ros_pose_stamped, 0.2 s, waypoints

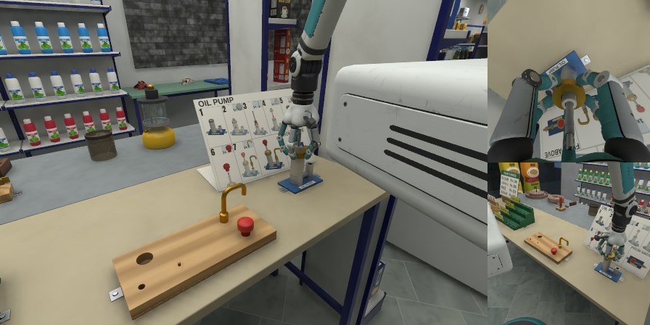R 616 -45 120, 0 0 -100, 95 31 0, 51, tips 0 -34 147, 32 -10 147, 19 27 148, -19 27 148, -31 -10 147. Camera -13 351 420, 86 -30 -42, -33 -94 -1
pose: {position: {x: 0.6158, y: -0.0454, z: 0.1198}, orientation: {x: -0.586, y: -0.810, z: 0.000, w: 0.001}}
gripper: {position: 0.0509}
thumb: {thumb_x: 0.0000, thumb_y: -0.0337, thumb_z: 0.1470}
index: {index_x: 0.0319, index_y: -0.0102, index_z: 0.1474}
middle: {middle_x: 0.0195, middle_y: 0.0274, middle_z: 0.1476}
ring: {ring_x: -0.0193, ring_y: 0.0267, ring_z: 0.1476}
little: {little_x: -0.0315, little_y: -0.0099, little_z: 0.1475}

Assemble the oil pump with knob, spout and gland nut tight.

pose: {position: {x: 0.6159, y: -0.0453, z: 0.1195}, orientation: {x: -0.658, y: -0.753, z: 0.000, w: 0.001}}
gripper: {position: 0.0323}
thumb: {thumb_x: 0.0000, thumb_y: -0.0118, thumb_z: 0.1365}
index: {index_x: 0.0044, index_y: -0.0017, index_z: 0.1318}
middle: {middle_x: 0.0013, middle_y: 0.0018, middle_z: 0.1310}
ring: {ring_x: -0.0017, ring_y: 0.0026, ring_z: 0.1310}
little: {little_x: -0.0027, little_y: -0.0008, little_z: 0.1309}
